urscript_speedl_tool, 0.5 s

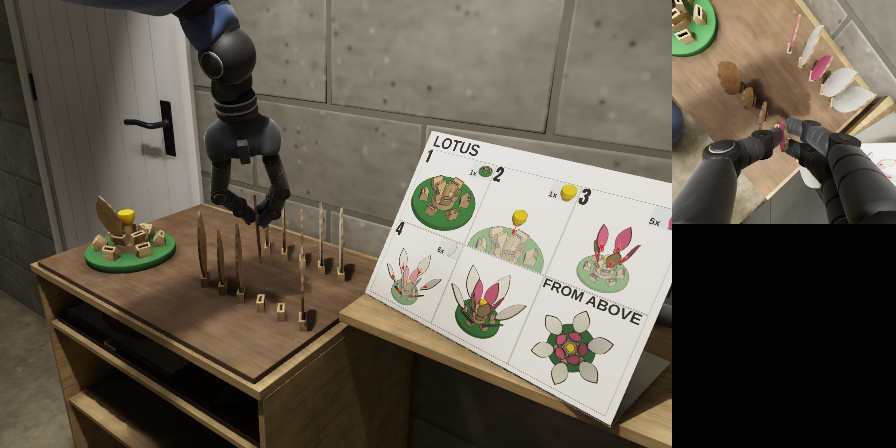R -129 322 835, 6 96 28, 98 -11 16, 0, tips 0 -11 175, 15 9 177, -15 9 177. Base. Camera 511, 0 38 93, 100 -1 0

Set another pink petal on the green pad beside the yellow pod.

speedl(in_tool([0.170, -0.046, -0.106, 0.05, -0.16, -1.35]), a=5)
rq_move(255)
set_thumb([0.000, 0.000, 0.000])
set_index([0.000, 0.000, 0.000])
set_middle([0.000, 0.000, 0.000])
set_base([0.000, 0.000, 0.000])
